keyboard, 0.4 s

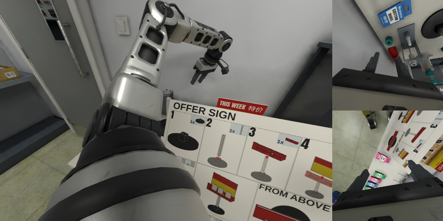R 339 80 43, 0 100 0, -33 0 94, 110. L 165 235 601, -26 91 33, -84 -5 -54, 46. Base. Head 71 36. Camera 434, 0 58 81, 100 0 0

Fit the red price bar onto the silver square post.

L> a70 f32 w53 k6 e22 l3
